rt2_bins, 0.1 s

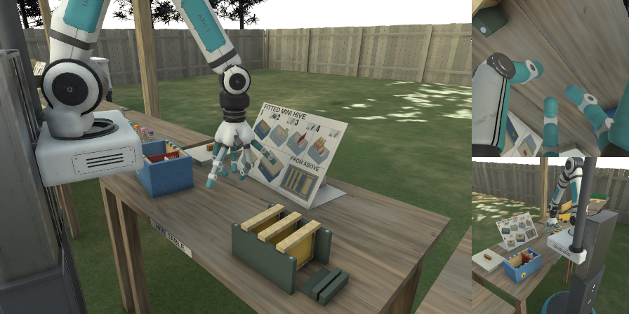R 408 -81 177, 0 2 -100, -23 97 2, 37, tips 0 -26 146, 112 -36 129, 16 21 147, -15 21 146, -112 -37 129. Base. Camera 57 -781 529, 42 83 -37, 89 -46 -1

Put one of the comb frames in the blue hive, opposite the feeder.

0 130 109 128 128 128 128 196 128 128 128 128 128 128 128 128 128 128 128 128 128 128 128 128 128 128
